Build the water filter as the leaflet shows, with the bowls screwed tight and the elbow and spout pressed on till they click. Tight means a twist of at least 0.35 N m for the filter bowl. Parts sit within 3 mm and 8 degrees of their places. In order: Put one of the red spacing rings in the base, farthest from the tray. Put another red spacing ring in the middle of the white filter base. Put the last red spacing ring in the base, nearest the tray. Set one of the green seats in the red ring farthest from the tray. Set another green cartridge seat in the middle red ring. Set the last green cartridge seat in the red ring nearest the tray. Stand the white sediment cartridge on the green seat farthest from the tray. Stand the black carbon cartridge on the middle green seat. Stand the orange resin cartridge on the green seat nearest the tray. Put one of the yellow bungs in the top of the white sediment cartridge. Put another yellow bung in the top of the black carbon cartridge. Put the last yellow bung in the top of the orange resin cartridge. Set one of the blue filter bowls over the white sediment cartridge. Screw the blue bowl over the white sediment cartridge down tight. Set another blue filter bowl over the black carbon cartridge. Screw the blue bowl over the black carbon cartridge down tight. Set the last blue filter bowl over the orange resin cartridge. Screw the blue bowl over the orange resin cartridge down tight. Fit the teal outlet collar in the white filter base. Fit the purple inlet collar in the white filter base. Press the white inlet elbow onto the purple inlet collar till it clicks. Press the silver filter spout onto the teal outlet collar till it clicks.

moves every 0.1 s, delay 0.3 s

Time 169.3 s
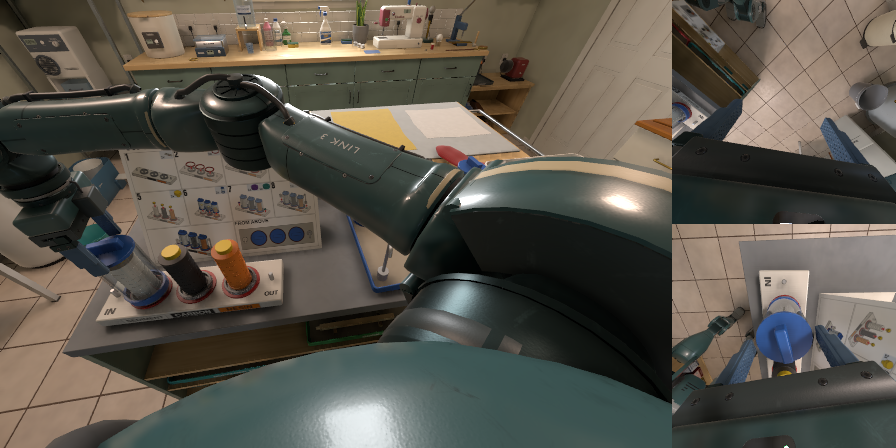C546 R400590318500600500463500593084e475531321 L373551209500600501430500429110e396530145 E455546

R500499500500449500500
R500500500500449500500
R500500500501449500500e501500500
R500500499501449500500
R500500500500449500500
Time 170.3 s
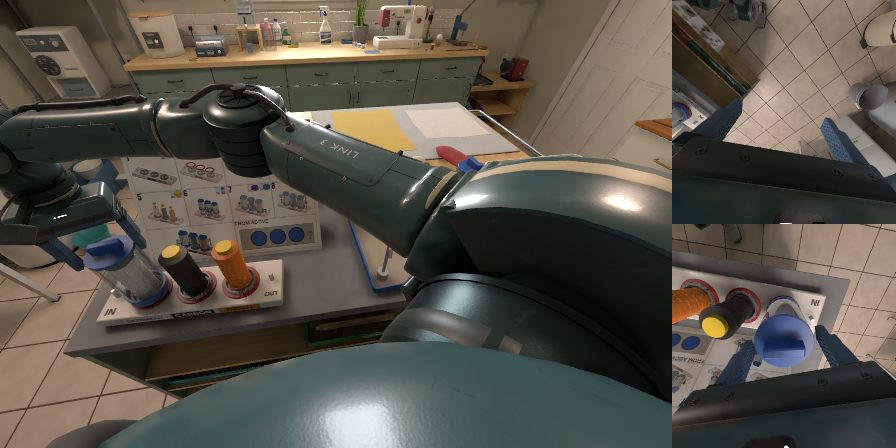C546 R400591318500600500419500441084e475533321 L373551209500600501430500429110e396530145 E455546

R500500501501449500500e501497500
R500500500501449500500
R500500500500449500500
R500501500500449500500
R500500501500449500500
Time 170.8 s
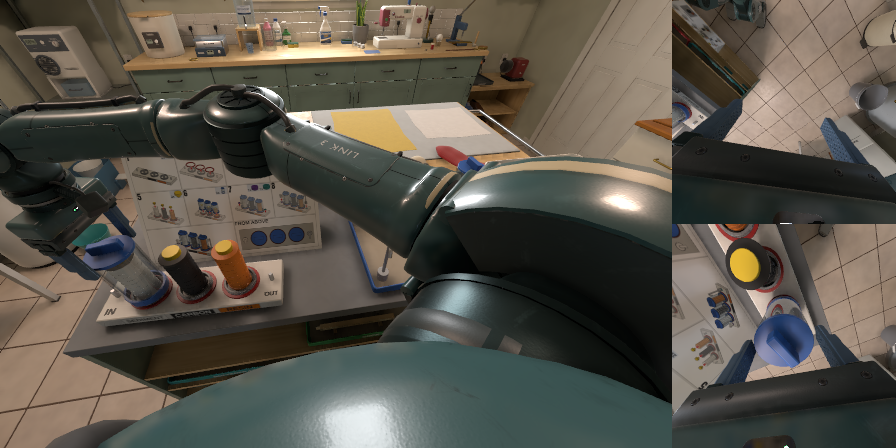C546 R400591318501600501502501400084e475534321 L373551209500600501430500429110e396530145 E455546

R500499500501449500500e501497500
R500500499501449500500
R500500500500449500500
R500500500500449500500
R500500500501449500500
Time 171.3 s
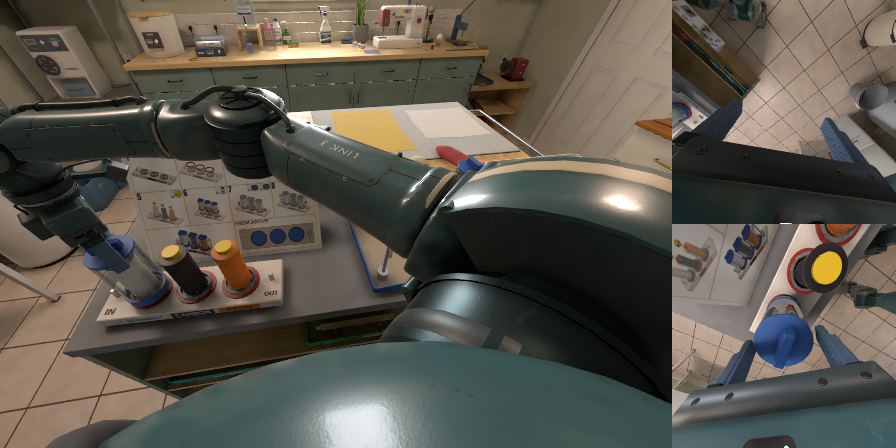C546 R400591318500600501588500452084e475534321 L373551209500600501430500429110e396530145 E455546

R500500500500449500500e501498500
R500500500500449500500
R500499500500449500500
R500500500500449500500
R500500500500449500500e501498500
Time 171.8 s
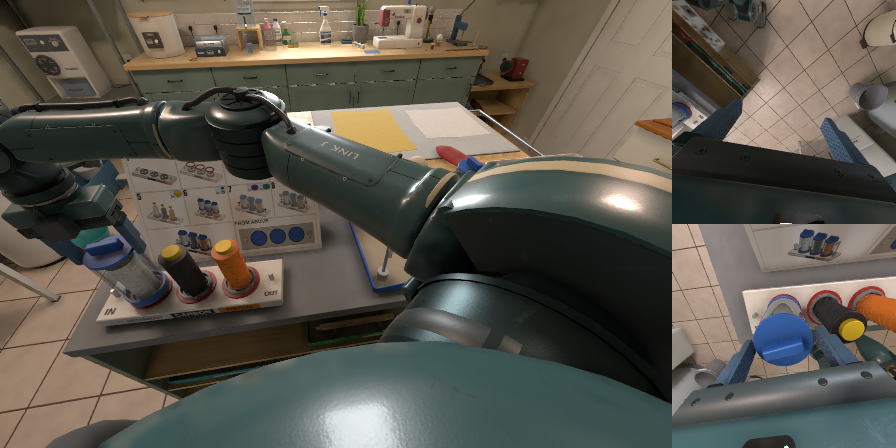C546 R400591318500600500593499536084e475535321 L373551209500600501430500429110e396530145 E455546

R500501500501449501500
R500500500500460501500
R500500500500481500500
hold
hold
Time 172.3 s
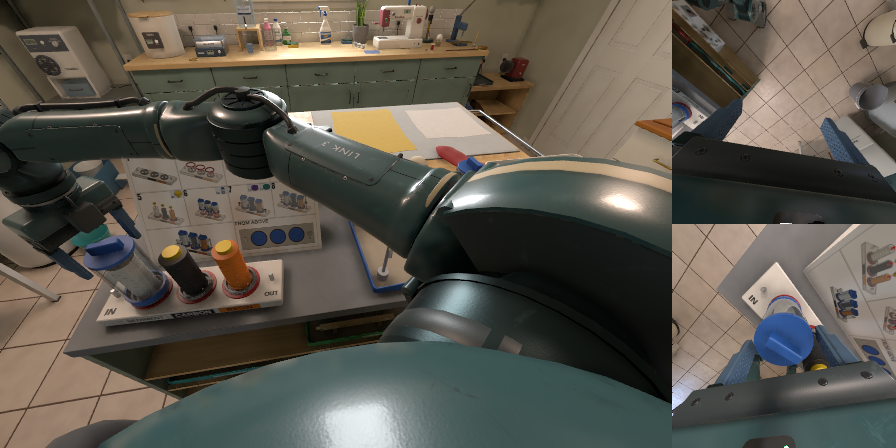C546 R400591318500600500526500597084e476535322 L373551209500600501430501429110e396530145 E455546

hold
R500500500500500500495
hold
R500500500500500500495
hold
R500500500500500500495
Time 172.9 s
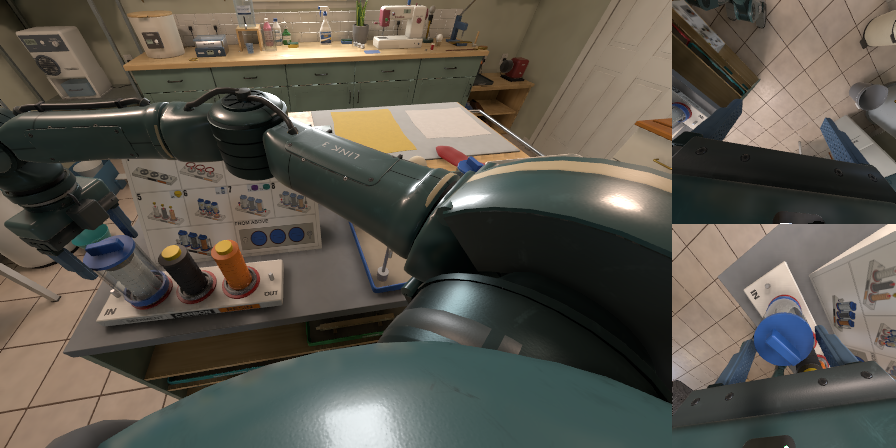C546 R400591318500600500517500599079e476535322 L373551209500600501430500429110e396530145 E455546

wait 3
R500500500500513500500
R500500500500534500500
R500500500500549500500
R500500500499554500500e501498500
R500500500499555500500
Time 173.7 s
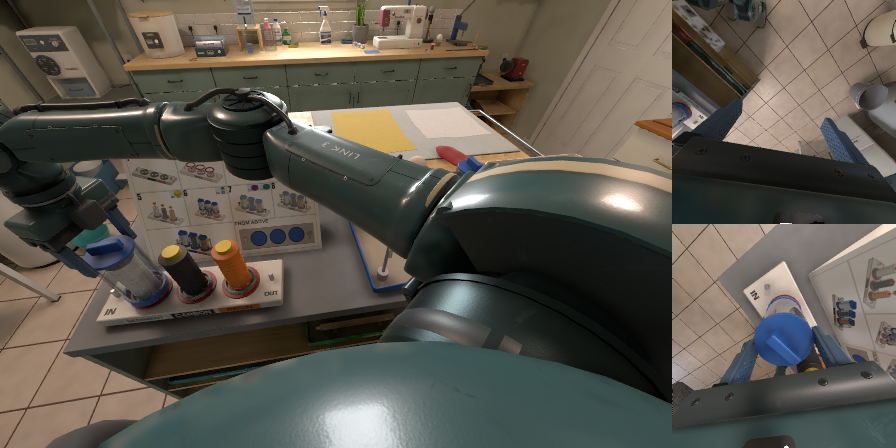C546 R400591318500600500524500597075e476535322 L373551209500600501430500429110e396530145 E455546

R500500500499555500500
R500500500499554500500e501499500
R500500500499554500500
R500500500499554500500
R501500500500555500500e502499501
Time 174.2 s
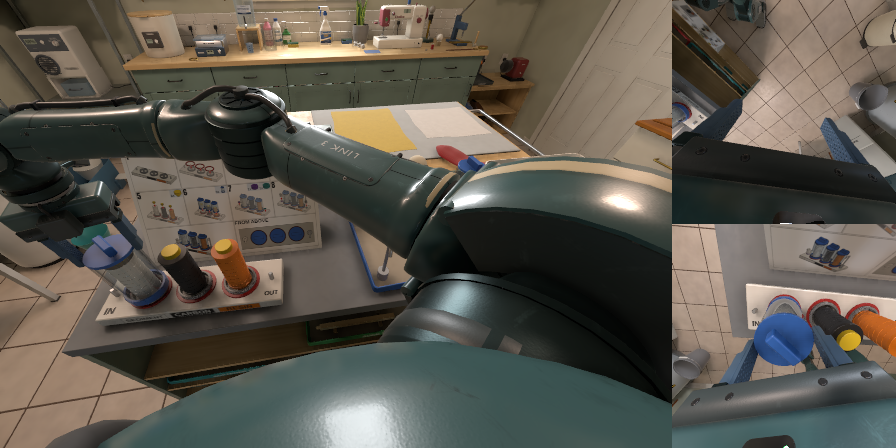C546 R400591318501600501594499535075e475534321 L373551209500600501430500429110e396529145 E455546

R501500500500555500500
R501500500500555500500
R501500500500555500500e501498500
R501500500500554500500
R501500500500554500500
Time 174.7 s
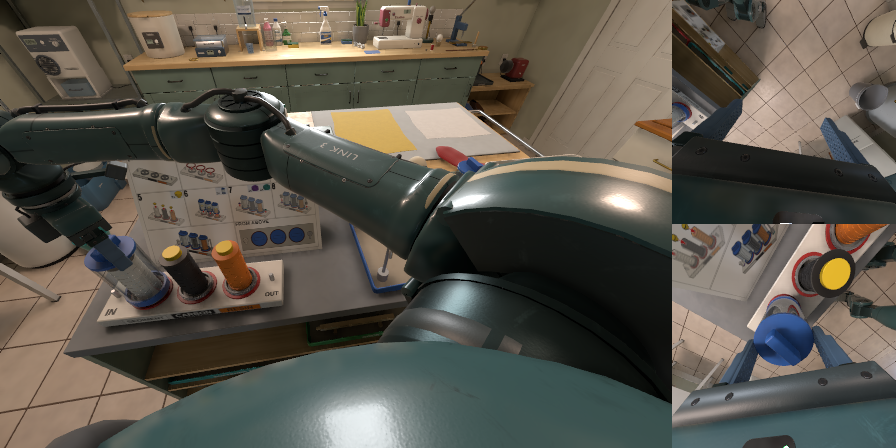C546 R400592318501600501572500430075e475535321 L373552209500600501430501429110e396530145 E455546

R501500500500554500500e500498500
R501500500500555500500
R501500500499555500500
R501500499499555501500
R501500499499554501500e502497503
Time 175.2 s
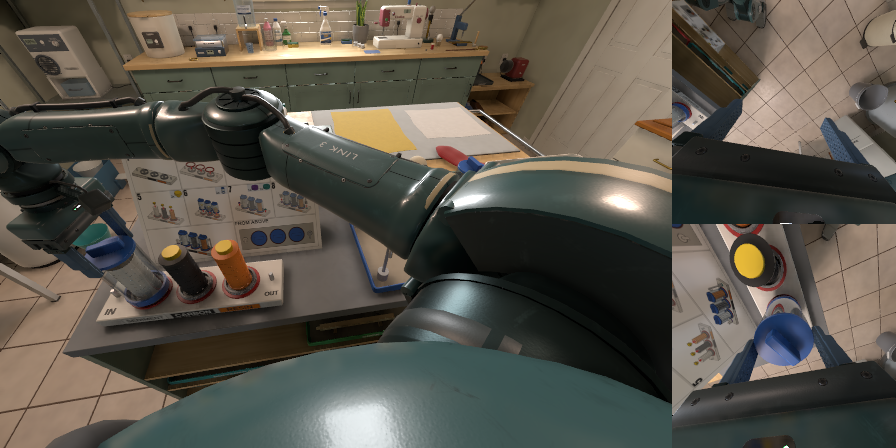C546 R400592318501600501488501401075e475534321 L373551209500600501430500429110e396530145 E455546

R501500499499554500500
R501500499499555500500
R501500499499555501500
R501500499499554501500e502498503
R500501499499555501500
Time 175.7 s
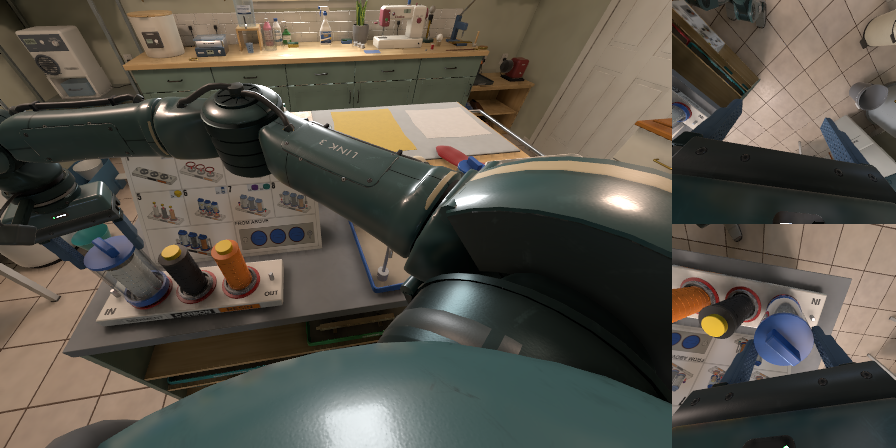C546 R400592318501600501409501458075e475533321 L373551209500600501430500429110e396530145 E455546

R500501499499555501500
R500500499500555501500e502498502
R500500499500554501500
R500500499500542501500
R500500499500520501500
